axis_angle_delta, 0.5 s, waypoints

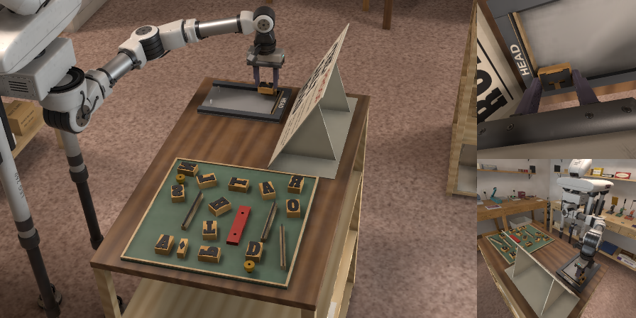R 685 455 64, 1 0 -100, -100 1 -1, 49. Base. Camera 1181 -1363 1226, -25 75 -61, 96 28 -5

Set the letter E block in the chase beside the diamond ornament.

position: 0.0 0.0 -1.8; rotation: 0.18 -0.27 0.95 0.1; gripper: 4.0
